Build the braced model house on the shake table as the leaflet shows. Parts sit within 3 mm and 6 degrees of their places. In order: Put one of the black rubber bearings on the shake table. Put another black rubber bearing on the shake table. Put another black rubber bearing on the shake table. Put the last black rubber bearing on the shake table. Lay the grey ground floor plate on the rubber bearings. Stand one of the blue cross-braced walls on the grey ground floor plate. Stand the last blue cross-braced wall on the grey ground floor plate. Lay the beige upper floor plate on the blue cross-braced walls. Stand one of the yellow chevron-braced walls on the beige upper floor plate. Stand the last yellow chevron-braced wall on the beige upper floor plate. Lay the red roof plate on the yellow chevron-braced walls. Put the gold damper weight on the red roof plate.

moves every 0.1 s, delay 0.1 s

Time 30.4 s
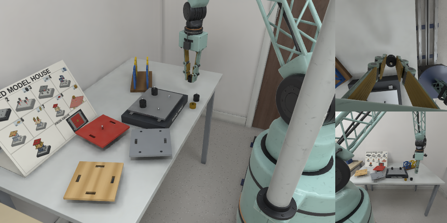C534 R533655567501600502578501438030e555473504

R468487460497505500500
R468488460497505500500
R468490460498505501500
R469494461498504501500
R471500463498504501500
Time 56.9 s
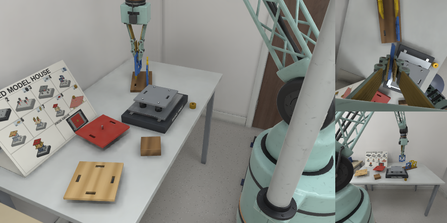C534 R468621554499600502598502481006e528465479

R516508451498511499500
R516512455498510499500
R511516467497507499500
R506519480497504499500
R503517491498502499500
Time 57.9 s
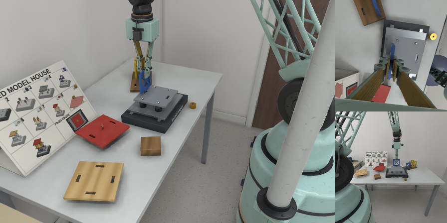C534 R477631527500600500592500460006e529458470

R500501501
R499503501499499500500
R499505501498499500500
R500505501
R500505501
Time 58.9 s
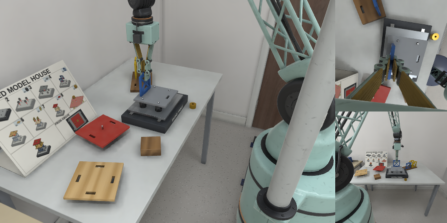C534 R477635528500600498592499461006e528461472

hold
R500500500500500500500
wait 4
R500500500500500500527
hold
hold
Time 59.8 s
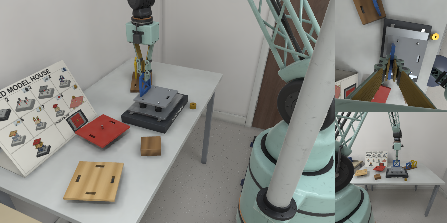C534 R477635528500600499592499461006e528460472

hold
hold
hold
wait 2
R500491500499500501500
R501479501
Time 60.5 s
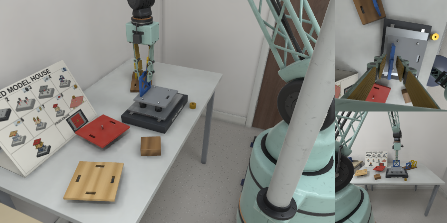C534 R477635528500600499592499461034e528460472

R501465502
R499458506500499500500
R499464518500496499500
R499477533500492499500
R498494546500489499500
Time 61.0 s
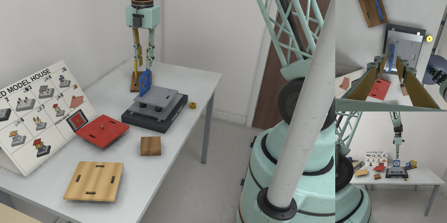C534 R477617531499600499593500464034e535454466

R499505551500488500500
R498516553500488500500
R498522552501488500500
R498526551502489501500
R499527550503489501500
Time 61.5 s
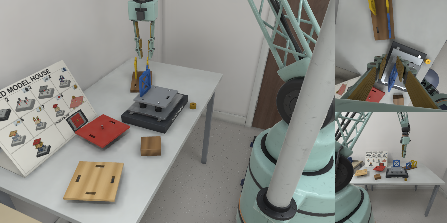C534 R476620558500600497599499485034e532466484

R499529548503489501500
R498530543503490501500
R499530532503493500500
R499527519504496500500
R500520510504498501500
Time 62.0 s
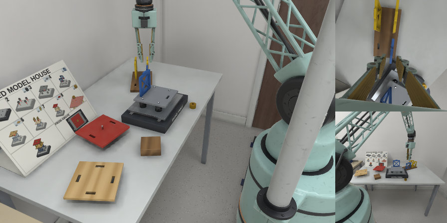C534 R475635581501600497600499503034e528484502

R500512504503499501500
R500505501
hold
hold
R501508500
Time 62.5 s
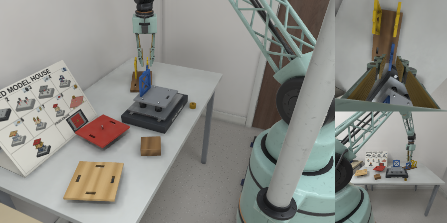C534 R475641584500600500600500505034e527487504

R501516500500501500500
R501521500
R500521500
R500519500
R500517500
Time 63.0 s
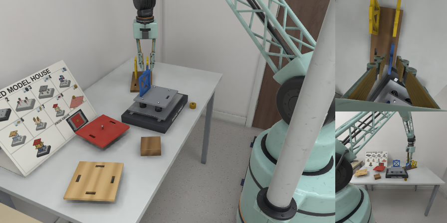C534 R475649584500600500600500505034e525491506

R500511500
R500507500
hold
R500500500
hold
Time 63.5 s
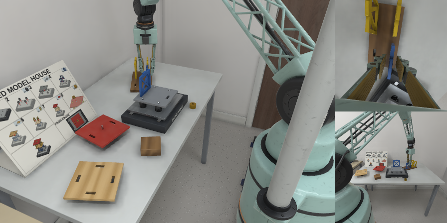C534 R475655584500600500600500505034e524494508

R500500500500500500466
hold
hold
hold
hold
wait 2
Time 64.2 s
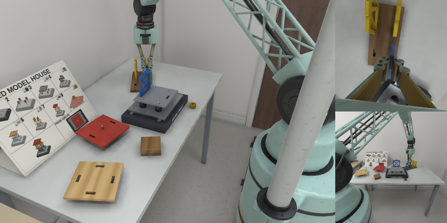C534 R475655584500600500600500505007e524494508

hold
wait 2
R500490500
R501478498
R503464494500501500500
R504457489500503500500
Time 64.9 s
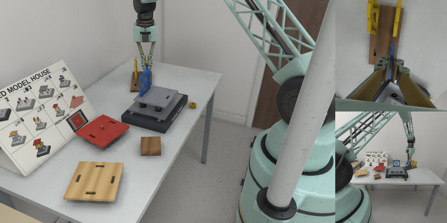C534 R475650583500600501600500505006e525491506

R508453481499504499500
R510454476499504499500
R512456472498505499500
R512456471498505499500
R512456471498505499500
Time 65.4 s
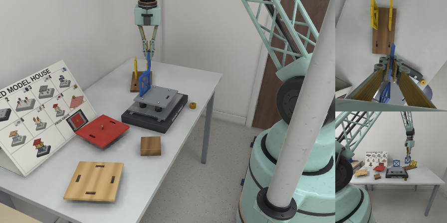C534 R480626573499600502600501497006e533472492

R512456471497506499500
R513460468497506499500
R514467464498507499500
R517481458498508499500
R519498454498508499500
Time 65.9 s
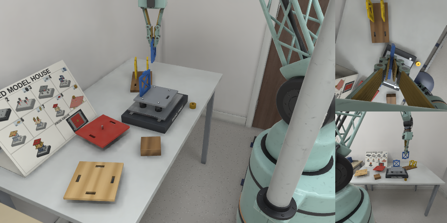C534 R487604556499600502599502486006e544453473

R519515455498508499500
R518524456498508499500
R516529458497508499500
R516530460498508499500
R516532463498507499500
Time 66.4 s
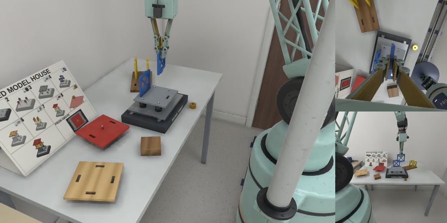C534 R497611531499600502595501470006e548446461

R514533467499506500500
R510531477499504500500
R505526487499502500500
R502517494
R501509497
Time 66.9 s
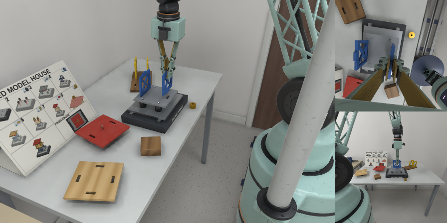C534 R503628517500600501592501461006e545447462

R501504499
hold
hold
hold
hold
R500502501499500500500
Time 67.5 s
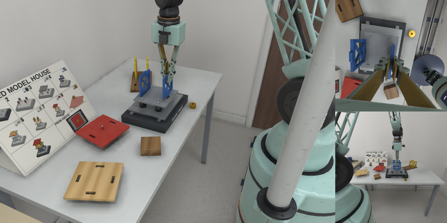C534 R504631516500600501592500461006e544448464

R500504501498500500500
R500505501
R500505500499500501500
R500505500
R500505500
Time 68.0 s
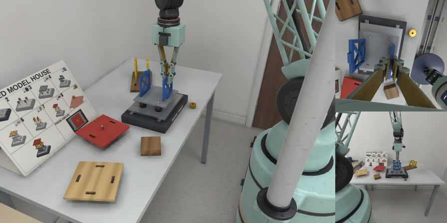C534 R503633516499600498592500461006e543450466

R500504500
R500504500
R500503500
hold
hold
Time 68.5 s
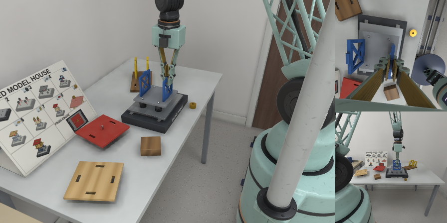C534 R503635516499600499592500461006e542451467

R500500500500500500500
hold
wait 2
R500500500500500500527
hold
hold
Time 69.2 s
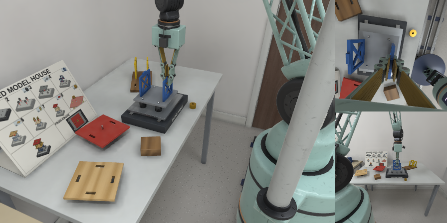C534 R503635516499600499592500461006e542450467

hold
hold
hold
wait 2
R500491500499500500500
R500480500
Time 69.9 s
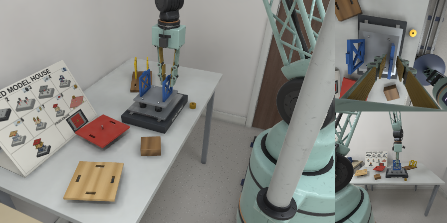C534 R503635516499600499592500461034e542450467

R500466499
R498459496500500500540
R492464485500499499540
R485476473499498499540
R479491462499496499540
